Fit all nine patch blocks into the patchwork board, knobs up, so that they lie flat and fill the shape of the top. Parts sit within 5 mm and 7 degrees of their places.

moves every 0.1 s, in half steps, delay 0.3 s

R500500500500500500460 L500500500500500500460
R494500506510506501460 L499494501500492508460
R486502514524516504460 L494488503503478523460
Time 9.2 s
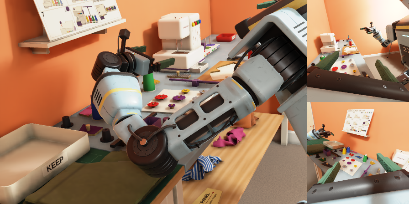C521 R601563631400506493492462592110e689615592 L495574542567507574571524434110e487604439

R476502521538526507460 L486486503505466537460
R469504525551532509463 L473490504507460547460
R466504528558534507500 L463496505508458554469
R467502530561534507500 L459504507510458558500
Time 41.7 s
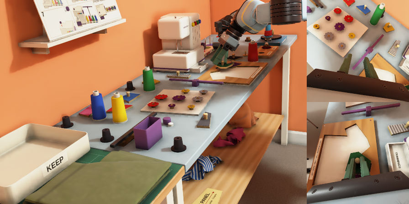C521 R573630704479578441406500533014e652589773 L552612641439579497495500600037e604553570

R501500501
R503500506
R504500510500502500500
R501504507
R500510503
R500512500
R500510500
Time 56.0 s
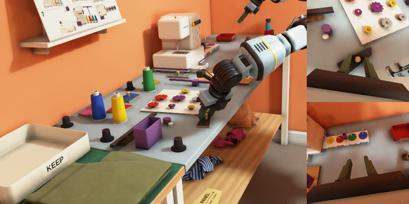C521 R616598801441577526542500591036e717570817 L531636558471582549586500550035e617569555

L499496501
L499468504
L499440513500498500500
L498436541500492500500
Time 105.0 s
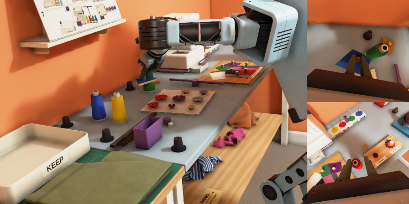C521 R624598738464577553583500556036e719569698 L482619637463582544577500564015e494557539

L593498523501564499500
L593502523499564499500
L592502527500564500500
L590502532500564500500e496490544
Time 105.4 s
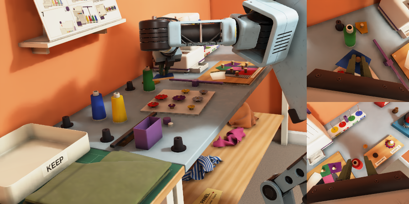C521 R624598737464577553583500556036e719569698 L504618641488582556598500520015e494557537

L587504534500564500500e497484559
L585504537500564500500
L585504540500564500500
L585504543500564500500
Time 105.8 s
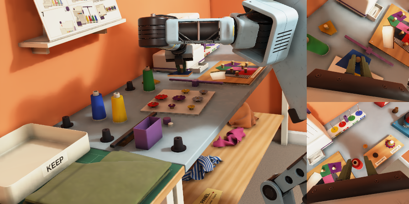C521 R624598738464577553583500556036e719569698 L523618648516582555596500472015e493555547

L583506547500564500500
L580506550500564500500
L579504554500564500500
L576506557500562500500e536522616
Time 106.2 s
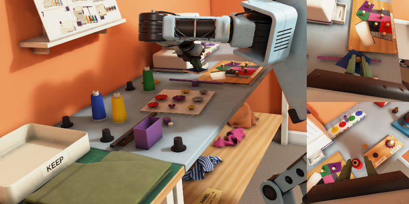C521 R624598738464577553583500556036e719569698 L542619658540582541572500431015e494556565

L570514557501558499500e543524609
L559524551501550499500
L537540531501532501500
L515548513501514501500
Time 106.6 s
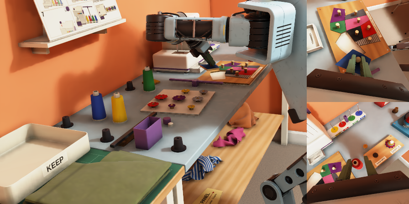C521 R624598738464577553583500556036e719569698 L559621670555582518533499406015e501561590

L503534503
L500516500
hold
L500502500500500500500
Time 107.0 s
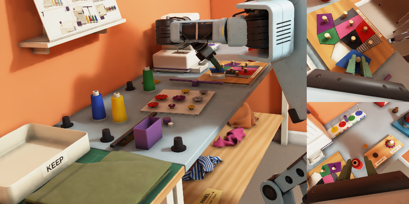C521 R624598738464577553583500556036e719569698 L564630674557582510518500402015e506568599

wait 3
L500502500
L503504500
L504508499500502500500
L501510499
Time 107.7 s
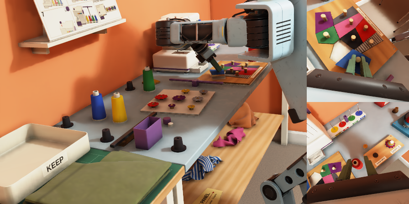C521 R624598738464577553583500556036e719569698 L564630674557582510518500402015e506568599

L500510500
L500508500
L500506500
L500504500
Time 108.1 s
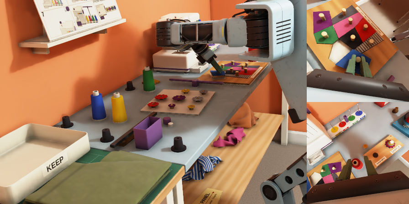C521 R624598738464577553583500556036e719569698 L564632674557582510517500401015e507569599

L500504500
L500506497500498500500
L499506493
L499506493500498500500
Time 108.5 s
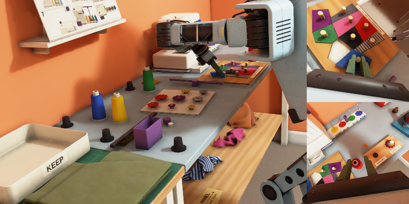C521 R624598738464577553583500556036e719569698 L564633674557582510517500401015e507570599

L499508496
hold
L500504500
hold
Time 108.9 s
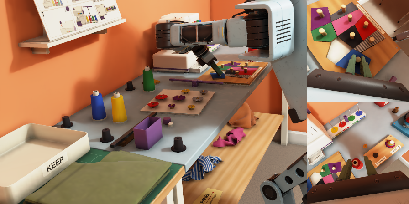C521 R624598738464577553583500556036e719569698 L564635673557582511519500402015e506570598

hold
L500502500500500500522
hold
hold
hold
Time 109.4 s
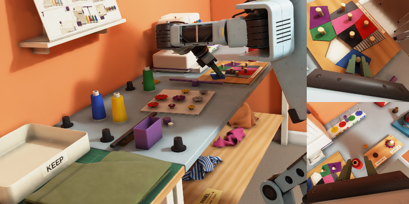C521 R624598738464577553583500556036e719569698 L564635673557582511519500402015e506571598

L500490500
L500476500
L496460499500494500500
L486450494500484500500
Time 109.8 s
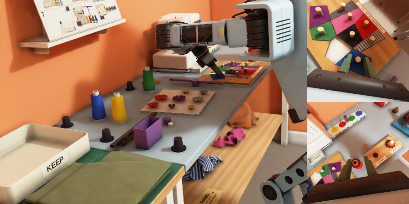C521 R624598738464577553583500556036e719569698 L564635673557582511519500402037e506570598

L470454487501470499500e473460456
L455470480501454499500
L445484478500444497500
L444488480500440497500
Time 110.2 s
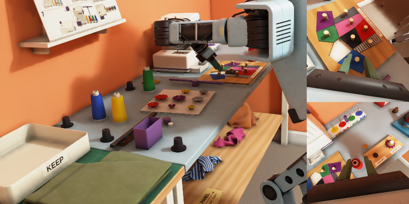C521 R624598738464577553583500556036e719569698 L562626672555582516527500404037e502564592

L444492486501440499500
L445494490501440499500
L445494493501440499500
L443494494501440499500e496462465
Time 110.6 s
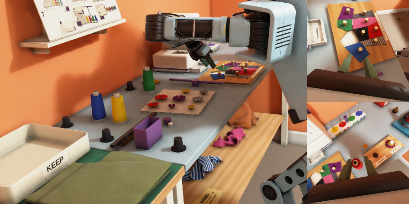C521 R624598738464576553583500556036e719569698 L550623668545581538564500423037e496557577

L445496495501440499500
L445496498501440499500
L443498502501438499500
L443496505503438500500
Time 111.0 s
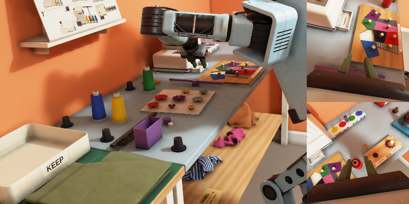C521 R624598738464576553583500556036e719569698 L538621666525580555591500459037e495550569

L445498507503438500500e500512508
L445498510503438500500e501508518
L446498511503440500500e504506530
L446500514503440500500
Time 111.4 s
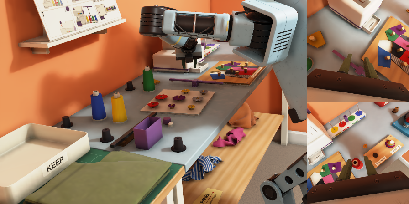C521 R624598738464577553583500556036e719569698 L526621666498579561600500504037e495552568

L448502515501440501500
L448502518501440501500
L448500521501440501500e521500561
L449502522501438501500
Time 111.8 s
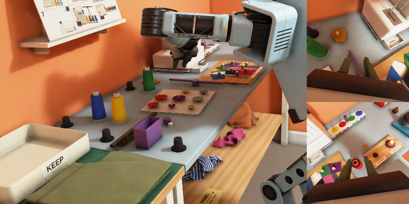C521 R624598737464577553583500556036e719569698 L514621669470578555588500548037e496554576

L450502527503440503500
L452506531501440501500
L455506531501442501500
L457506531500448503500
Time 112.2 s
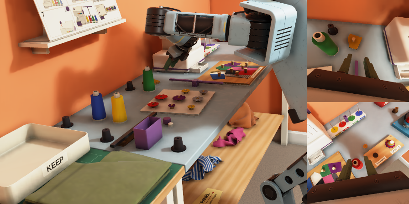C521 R624598738464577553583500556036e719569698 L502621674448577537557500582037e501556589

L462510527500458503500
L469518520501470501500
L477518511501482501500
L487510504
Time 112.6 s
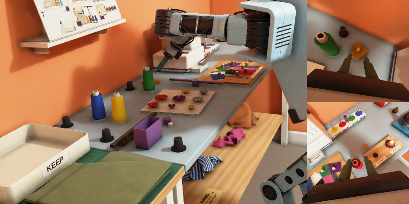C521 R624598738464577553583500556036e719569698 L492623681436576512519500598037e510561603

L496502501
hold
hold
hold
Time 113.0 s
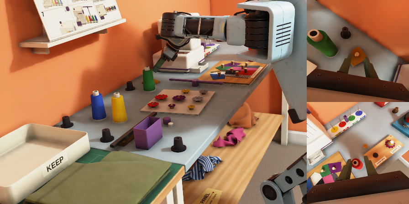C521 R624598738464577553583500556036e719569698 L488626683435575505508500600037e512563607

L492514500
L483528500e501510501
L477538500e503514503
L476540501
L479536501
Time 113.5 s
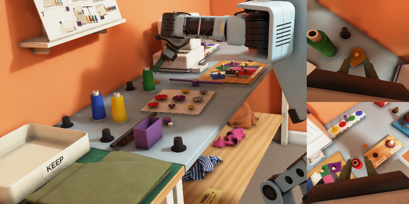C521 R624598738464577553583500556036e719569698 L487628682435575505508500600037e512564607

L484524501
L494512500
L500504500
hold
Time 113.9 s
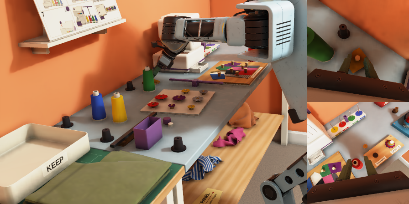C521 R624598738464577553583500556036e719569698 L482636683435575505508500600037e513569608

hold
L500500500500500500464
hold
hold
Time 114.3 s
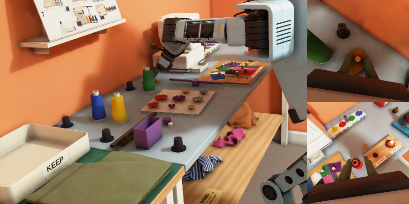C521 R624598738464577553583500556036e719569698 L482637683435575506508500600037e513569608

hold
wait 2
L500482500
L503450500500502500500
L517430503500516500500
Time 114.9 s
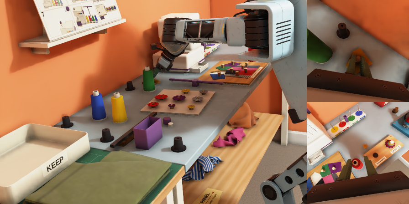C521 R624598738464577553583500556036e719569698 L482637683435575505508500600014e513569608

L540430506499538499500
L559444509500554500500
L568464509499560501500
L571478509499564501500e476474459
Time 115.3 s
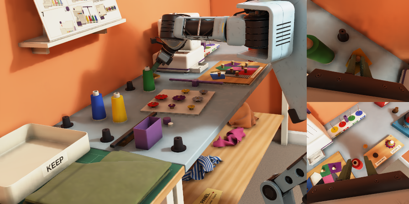C521 R624598738464577553583500556036e719569698 L485626683435575511517500599014e509561603

L569484510500564500500e478478457
L571486509499564499500e482486465
L571488509499564499500e483492466
L571490509501564499500e485494467
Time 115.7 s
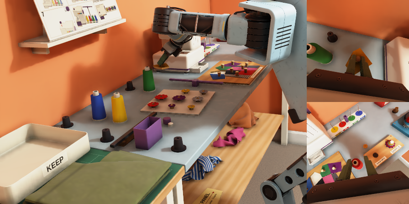C521 R624598738464577553583500556036e719569698 L499618685447575539560501580014e503555593

L572492510501564499500e489492474
L571494509500564500500e493490482
L571494509500562500500
L571494506500562500500
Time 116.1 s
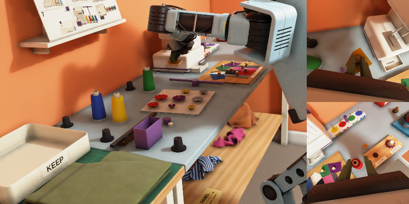C521 R624598738464577553583500556036e719569698 L515615687471575559590500543014e500553587

L571496506500564500500
L569496507500564500500
L568498506500562500500
L566502505499560501500
